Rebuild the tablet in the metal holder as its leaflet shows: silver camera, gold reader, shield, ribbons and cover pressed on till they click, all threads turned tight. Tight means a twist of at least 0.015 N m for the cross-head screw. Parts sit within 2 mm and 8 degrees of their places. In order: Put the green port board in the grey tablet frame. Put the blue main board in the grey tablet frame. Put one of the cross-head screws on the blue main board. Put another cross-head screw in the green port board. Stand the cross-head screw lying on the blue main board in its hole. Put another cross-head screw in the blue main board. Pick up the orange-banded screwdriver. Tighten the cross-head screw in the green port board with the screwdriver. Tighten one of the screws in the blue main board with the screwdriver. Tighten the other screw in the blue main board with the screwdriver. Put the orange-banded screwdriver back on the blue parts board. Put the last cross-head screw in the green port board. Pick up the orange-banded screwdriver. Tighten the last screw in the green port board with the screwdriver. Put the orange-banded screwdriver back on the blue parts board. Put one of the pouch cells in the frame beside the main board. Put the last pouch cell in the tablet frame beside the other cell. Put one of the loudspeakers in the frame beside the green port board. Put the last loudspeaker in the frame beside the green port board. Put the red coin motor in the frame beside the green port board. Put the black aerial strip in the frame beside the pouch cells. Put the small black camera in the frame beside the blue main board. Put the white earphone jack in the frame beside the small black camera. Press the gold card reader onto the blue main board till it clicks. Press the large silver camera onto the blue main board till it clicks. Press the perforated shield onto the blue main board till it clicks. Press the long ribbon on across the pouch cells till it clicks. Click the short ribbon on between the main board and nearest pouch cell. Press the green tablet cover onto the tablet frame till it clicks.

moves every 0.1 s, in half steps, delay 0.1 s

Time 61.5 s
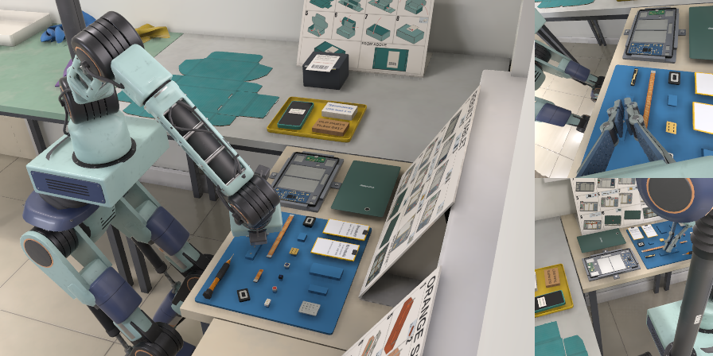C534 R481703496489577563598500518005e431593487

R502500501500448500500
R502502501500456500500
R502504501500464500500
R502502501500478500500
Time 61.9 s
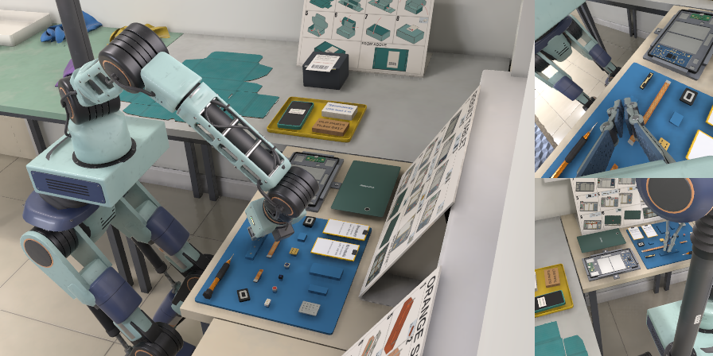C534 R481703496468577555586500550005e440599489

hold
hold
hold
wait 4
R500502500502490501500
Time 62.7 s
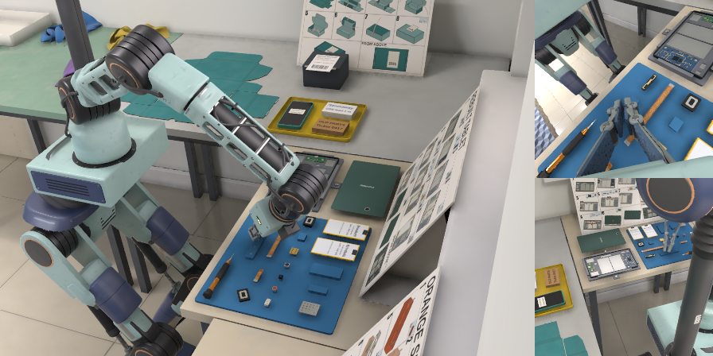C534 R482703496466577554585500553005e440599489

R500504500502480501500
R499504502500484500500
R497500501
R500500500500500500500
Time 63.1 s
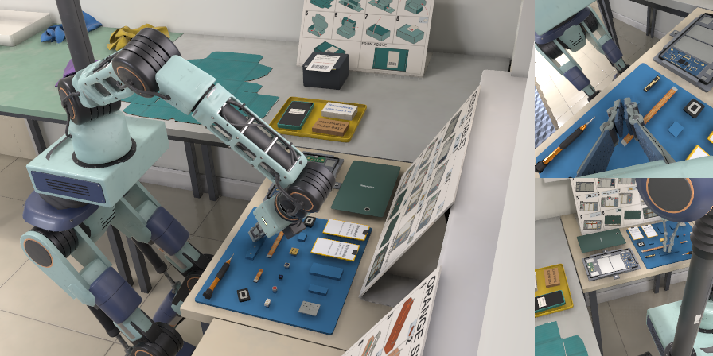C534 R481704496461577551579500561005e443601490

hold
R500500500
hold
hold
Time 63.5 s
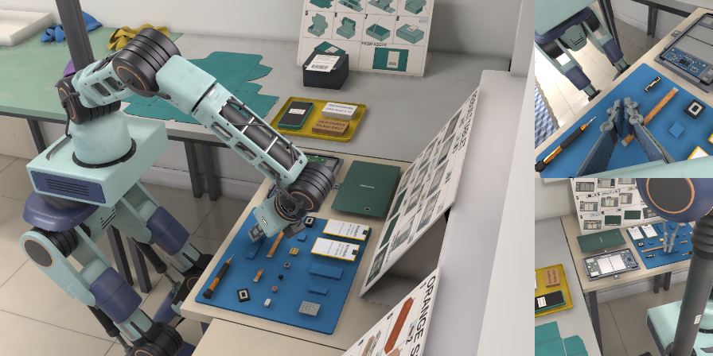C534 R481704496461577551579500561005e443601490

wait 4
R500502500
R500506500
R500506500
R500506500
hold
